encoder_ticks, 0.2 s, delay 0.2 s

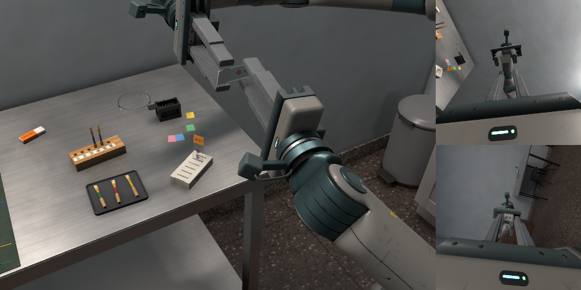R joints 62 68 -53 86 158 -72 8, 604 -328 325, 10 99 -13, 8 -13 -99, 37. L joints 56 0 -52 85 -67 40 -150, 565 -306 320, -15 -98 12, -8 13 99, 25. Torso joints 663. Camera 889 207 678, -35 -69 -64, -88 47 -2
2752,2823,1450,3026,3843,1224,2135,37,2686,2046,1454,3020,1289,2502,337,25,663

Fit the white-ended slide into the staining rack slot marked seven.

2550,2942,1592,3232,3856,1512,2129,37,2686,2046,1455,3019,1289,2503,336,23,663
